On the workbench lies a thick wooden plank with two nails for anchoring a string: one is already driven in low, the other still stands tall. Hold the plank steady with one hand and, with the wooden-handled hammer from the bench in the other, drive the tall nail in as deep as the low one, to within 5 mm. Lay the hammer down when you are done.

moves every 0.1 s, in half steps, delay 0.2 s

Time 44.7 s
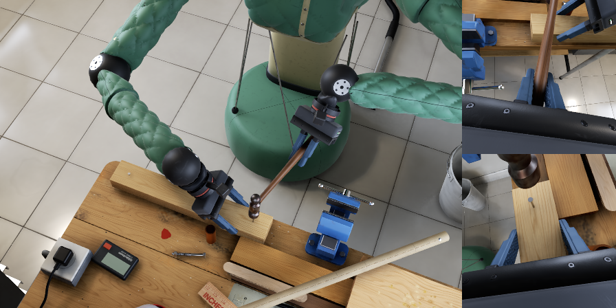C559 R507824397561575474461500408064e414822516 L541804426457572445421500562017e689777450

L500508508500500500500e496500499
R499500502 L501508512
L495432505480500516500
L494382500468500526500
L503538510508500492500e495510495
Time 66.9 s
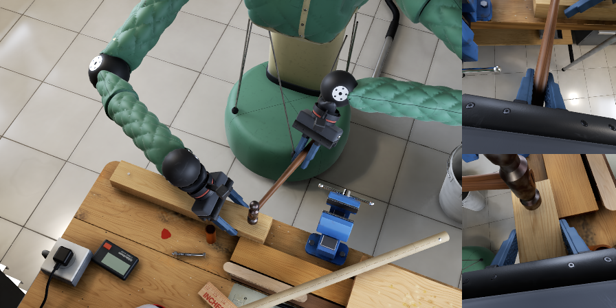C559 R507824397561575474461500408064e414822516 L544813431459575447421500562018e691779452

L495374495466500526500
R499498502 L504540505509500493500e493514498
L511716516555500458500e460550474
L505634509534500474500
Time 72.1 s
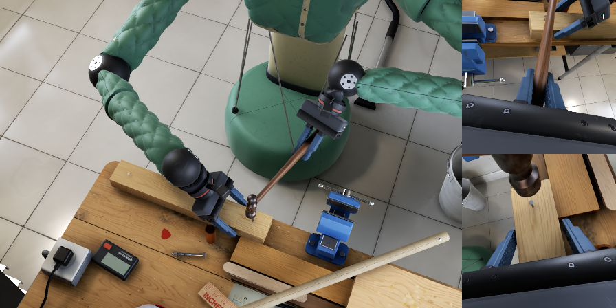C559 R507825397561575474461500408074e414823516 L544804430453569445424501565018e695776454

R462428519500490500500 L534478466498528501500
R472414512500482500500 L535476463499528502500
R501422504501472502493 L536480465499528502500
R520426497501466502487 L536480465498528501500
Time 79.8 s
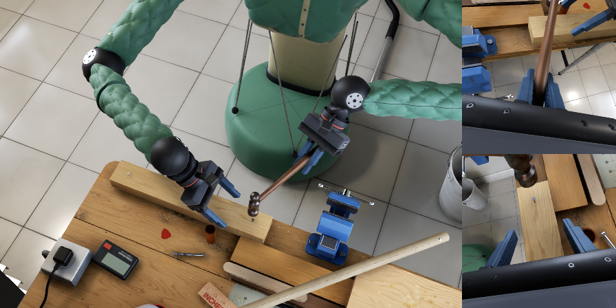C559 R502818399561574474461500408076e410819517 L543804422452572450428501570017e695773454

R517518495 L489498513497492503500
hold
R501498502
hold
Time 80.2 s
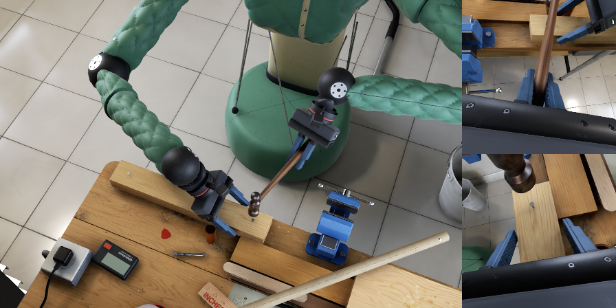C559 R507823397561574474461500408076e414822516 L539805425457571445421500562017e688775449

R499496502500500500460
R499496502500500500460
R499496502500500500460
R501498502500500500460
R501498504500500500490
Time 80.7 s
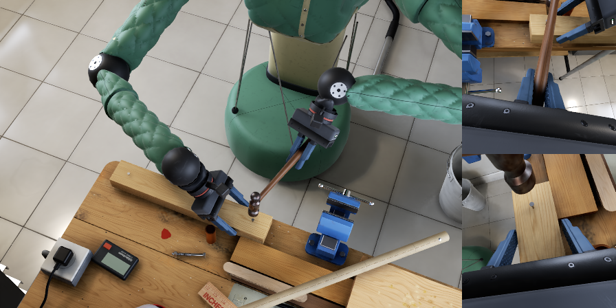C559 R507823397561574474461500408063e414822516 L539805425457571445421500562017e688775449

R501498504500500500490
R499498502500500500490
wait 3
R501498502
hold
hold
L499514504502500499500
L499516504
R499500502 L496436499483500513500e510490506
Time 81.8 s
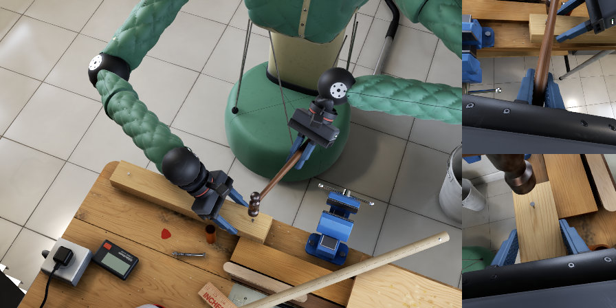C559 R507823397561574474461500408064e414822515 L539806425457572445422500562017e688775449

L493378498469500523500e515478510
L503536510508500492500e492510494
R501500502 L514712519553500458500e460550476
L507642509534500474500e469540484
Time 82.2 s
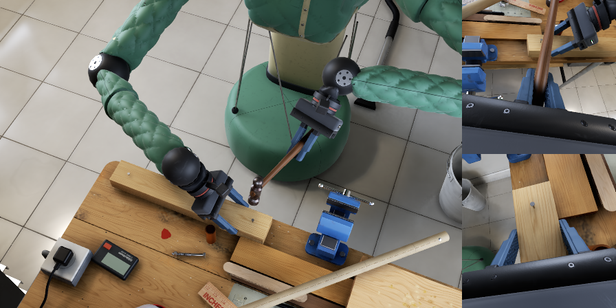C559 R507823397561574474461500408064e414822516 L539795425452563439421500562017e690772450

R498500499 L498478499497500503500e500498500
L496420499483500513500e510484506
R502500506 L496430501483500513500e508492506
L492388494470500521500e513482509
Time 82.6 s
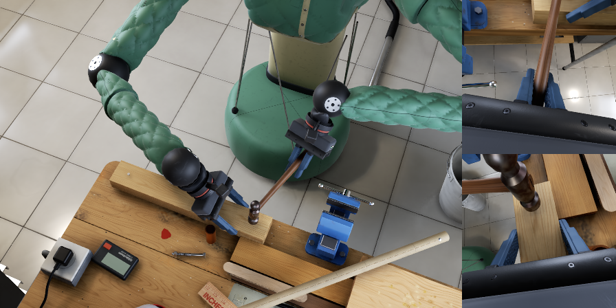C559 R507823397561574474461500408064e414822515 L540814425461577450421500562017e686777448

L492364494464500527500e520478513
R499500502 L502534508507500494500e493510496
L514710519553500460500e461552478
L505644511536500473500e468536482
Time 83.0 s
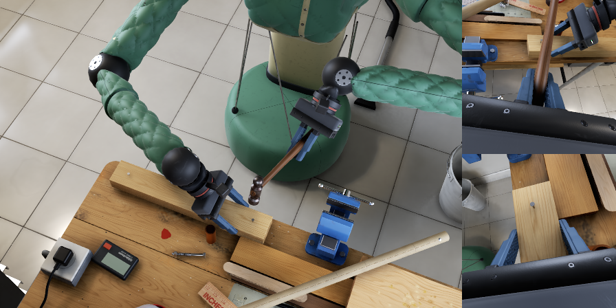C559 R507823397562574474461500408064e414822516 L539795425452563438421501562017e690772450

L496480499497500503500
L495420497482500511500
L496432501484500511500
R501498502 L492388494471500523500e515482510
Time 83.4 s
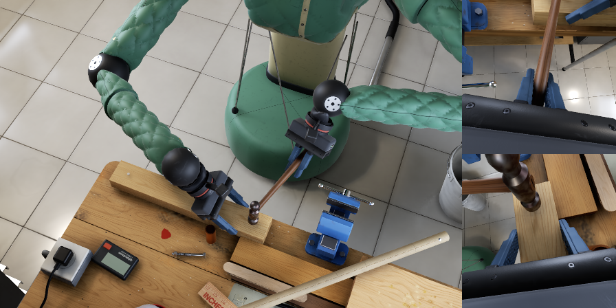C559 R507823397562574474461500408064e414822516 L540814425461577450421500562017e686777448

L492366494464500529500e521476515
L504534507507500494500e493514498
L514710519553500458500e460550476
R498500501 L506648513536500471500e472538481
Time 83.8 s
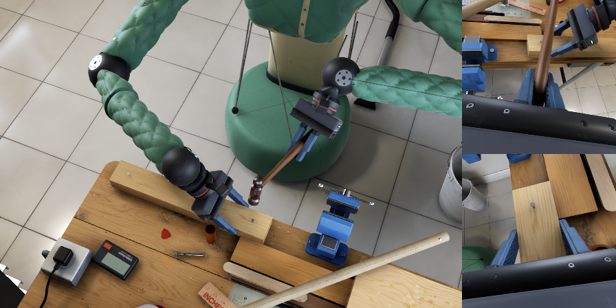C559 R507823397562574474461500408064e414822516 L539795424452562438421500562017e690772450

R498498501 L496480499497500503500e498498499
L496420499483500513500e510482506
R502496506 L496432501485500513500
L492390494471500523500
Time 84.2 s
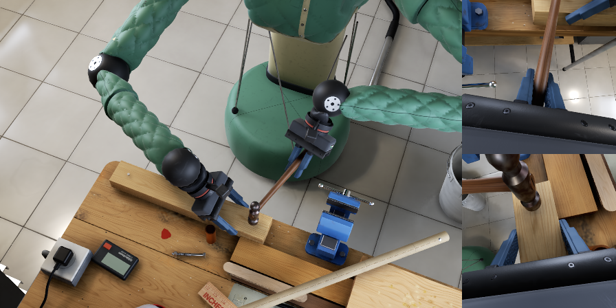C559 R507824397561574474461500408064e414822515 L540814425461577450421500562017e686777448

L492364494464500529500e523480514
R499496502 L504538507509500493500e491510496
L514710519553500458500e456546475
L505646511536500471500e466538480
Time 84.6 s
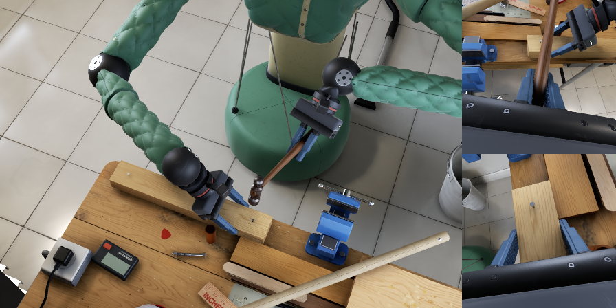C559 R507824397561575474461500408064e414822515 L539795425452562438421500562017e690772450

R498498501 L496474499495500504500e498496499
L498420499483500513500e508484506
R502498506 L496432501485500513500e510492506
L492390494471500523500e513484511
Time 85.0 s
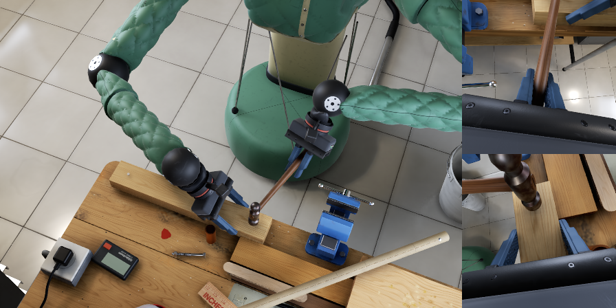C559 R507824397561574474461500408064e414822516 L540814425461577450421500561017e686777448

L492364494464500527500e520480513
L502532508507502494500e495512497
L512712520553500458500e458552474
R498500499 L507646510536500471500e470536481
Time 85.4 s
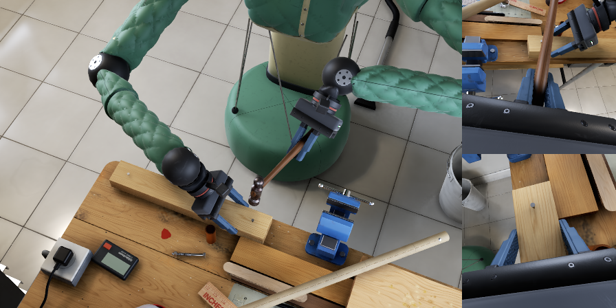C559 R507824397562574474461500408064e414822516 L539795425452562438421500562017e690772450

L498478499497500503500e500496500
R499498504 L496420499483500513500
L496434501484500511500
R499498502 L492388494471500523500
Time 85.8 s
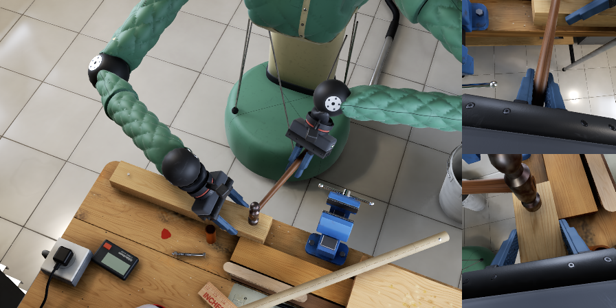C559 R507824397562574474461500408064e414822515 L540814425461577450421500562017e687777448

L492362494464500529500e521476515
L502536508507500494500e493508496
L512710520551500459500e458548474
L507648510536500471500
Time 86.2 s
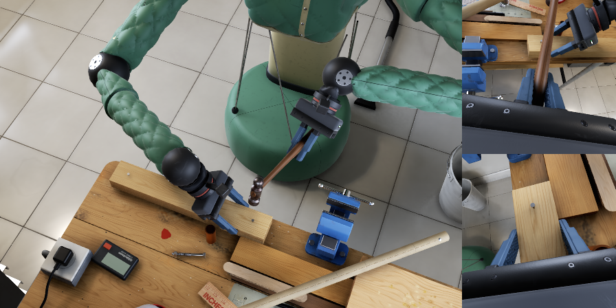C559 R507824397562574474461500408064e414822516 L539795425452562438421500562017e690772450

R498496501 L497470497495500504500
L496420499483500513500
R500496506 L494434502485500513500
L490388494471500523500e517478510
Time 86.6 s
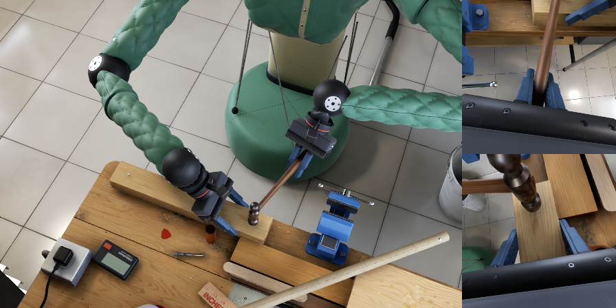C559 R507824397562574474461500408064e414822516 L540813426460576449421500562017e687776448

L492364494464500529500e521470515
L505538509509500493500e495512497
L514712519553500458500e456554475
L507648510538500471500e466538480
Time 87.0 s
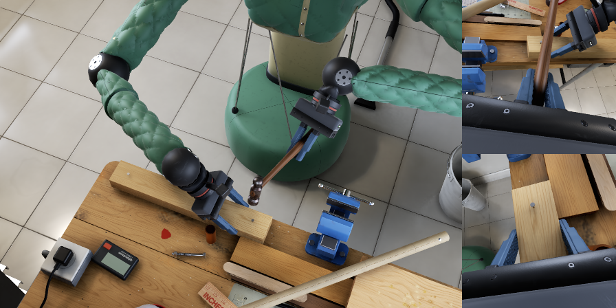C559 R507824397562574474461500408064e414822516 L539795425452562438421500562017e690772450

R498494501 L496480499497500503500e498496499
L496420499483500513500
R500494506 L497442503486500510500
L496454499488500510500
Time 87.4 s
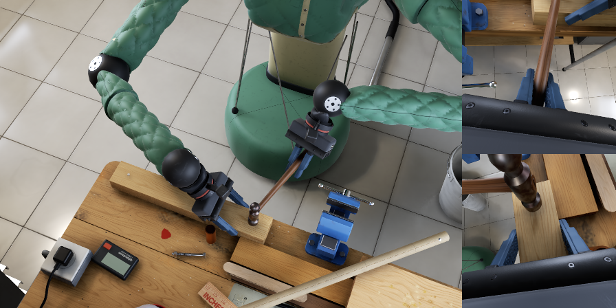C559 R507824397562574474461500408064e414822516 L540814425461577450421500562017e687776448

L495456497488500510500
L498470499491500507500
R499494502 L499486502
hold
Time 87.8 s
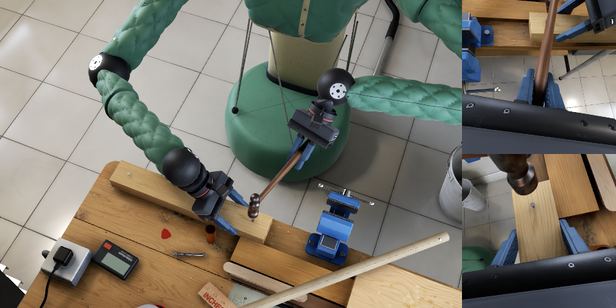C559 R507824397562574474461500408064e414822516 L539805425456571444421500562017e688775449

hold
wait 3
R497492505
hold
hold
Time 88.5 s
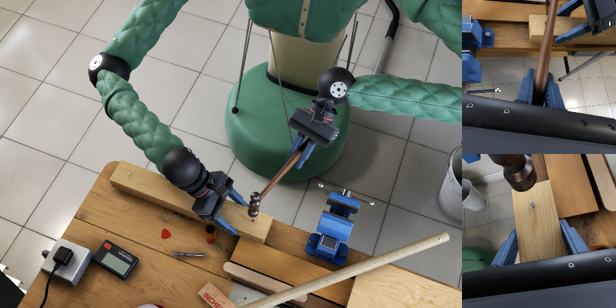C559 R507824397562574474461500408064e414822516 L539805425456570444421500562017e688775449

hold
R499496502 L504520505503500497500
L506526507505500495500
L500444500485500513500e508490508
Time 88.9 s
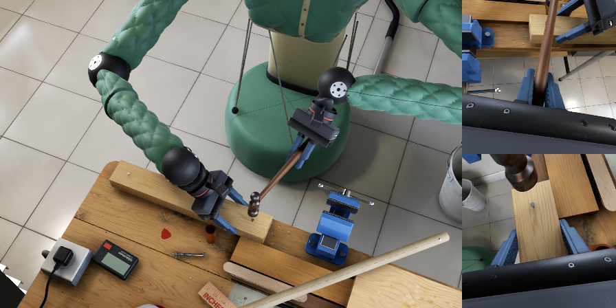C559 R507824397562574474461500408064e414822516 L539806425457571444421500562017e688775449

R499496502 L495382497470500525500e523476514
L505534511507500494500e495512497
L514708521551500459500e458550474
R498500499 L507640509534500472500
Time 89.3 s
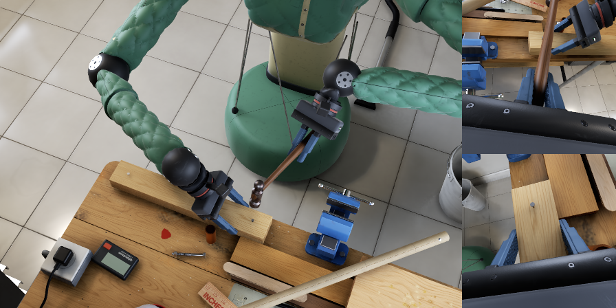C559 R507824397562574474461500408064e414822516 L540797425453564439421500562017e691772451

L498480499497500503500
R502496506 L496420499483500513500
L496434501484500511500
R499496502 L492390494472500520500e513482509
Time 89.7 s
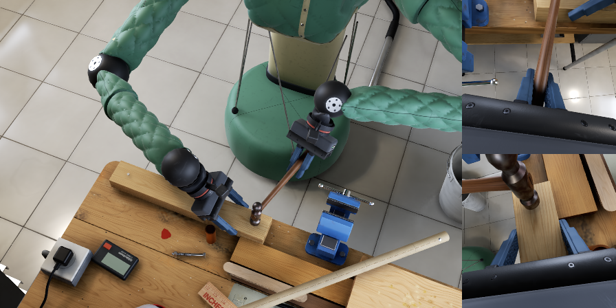C559 R507824397562574474461500408064e414822516 L541816426461577450421500562017e687777449

L492364494466500528500e521474515
L502536508509500493500e495510495
L512712520553500458500e457550472
L505638511534500474500
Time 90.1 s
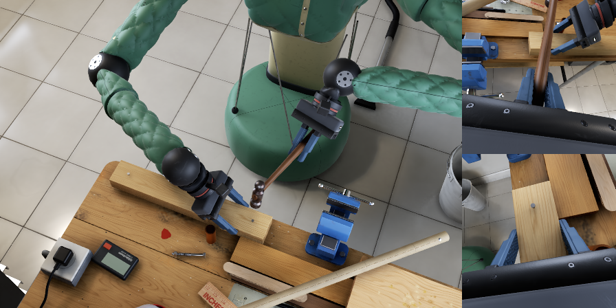C559 R507824397562574474461500408064e414822516 L540797425453564439421500561017e691772451

R498496501 L498470499493500504500
L498420499483502513500
R500496506 L496434501485502513500
L492390494471500523500e513478511
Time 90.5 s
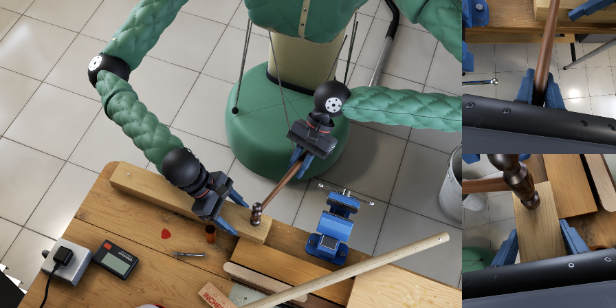C559 R507824397562574474461500408064e414822516 L541814426460577450421500562017e688776449

L492364492464500527500
L502532508507500494500e488508495
L512714522553500458500e455552473
L507640510536500473500e468538482
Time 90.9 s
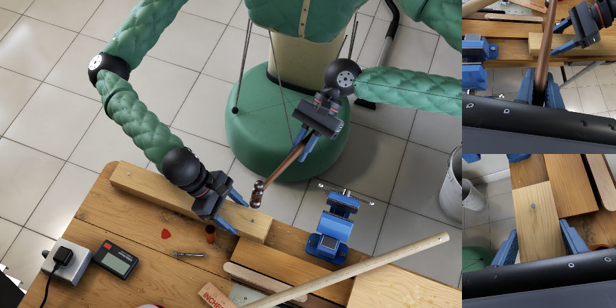C559 R507824397562574474461500408064e414822516 L540797425452564439422501562017e691772451

R498496501 L498472499495500504500e500496500
L496420499483500513500
R500496506 L496442501486500510500
L496454499488500508500
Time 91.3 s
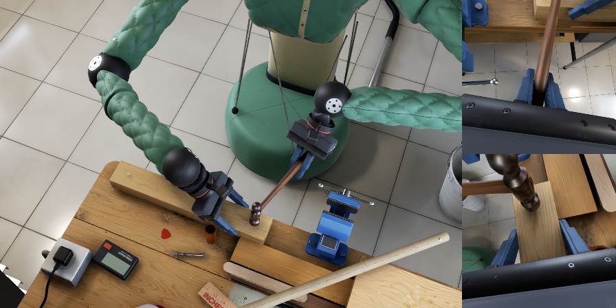C559 R507824397562574474461500408064e414822516 L541814426460577450421500562017e688776449

L495452497486500510500
R499496502 L496466501
L499486502
hold
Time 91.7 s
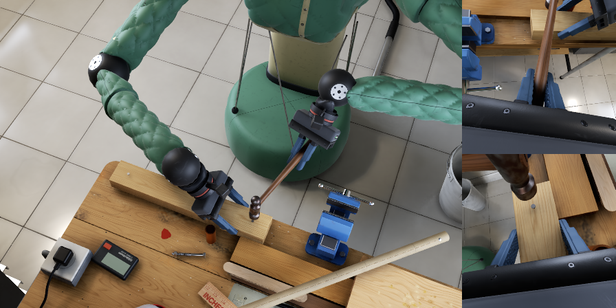C559 R507824397561574474461500408064e414822516 L540806425457571445422500562017e689775450

L499496502497500503500
hold
L501494502
R499496502500500500510 L501492502
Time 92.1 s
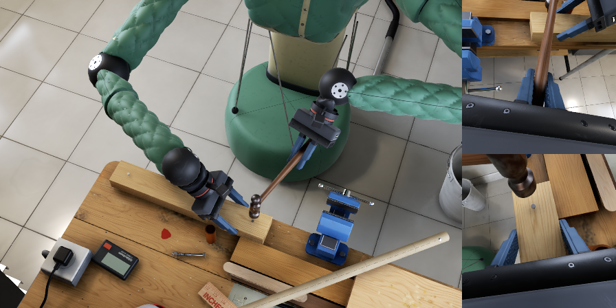C559 R507824397561574474461500408064e414822516 L540806425456571444422500562017e689775450

L499480504500500500500
R499494502 L497468505501500498500
L498458507501500498500e490476493
R497494505 L498452509502500499500e490474494
